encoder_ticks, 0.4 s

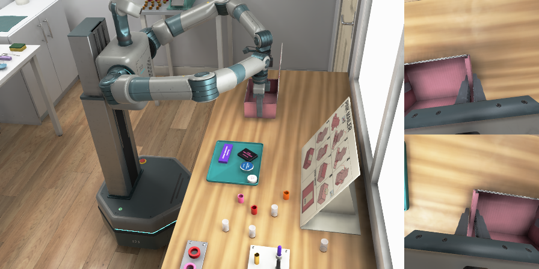R joints 103 18 -104 83 -77 82 -117, 664 -54 29, 1 0 -100, -1 100 0, 16. L joints 112 27 -118 89 110 -74 55, 662 161 34, 1 1 -100, -1 100 1, 9. Torso joints 546. Base. Camera 787 -1622 1104, -20 77 -60, 98 19 -8
3219,2250,870,2996,1170,2977,714,16,3322,2352,709,3058,3300,1206,2674,9,546,0,0,2048

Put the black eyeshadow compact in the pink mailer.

3260,2253,894,2990,1202,3021,707,66,3356,2356,734,3050,3331,1159,2664,46,546,0,0,2047
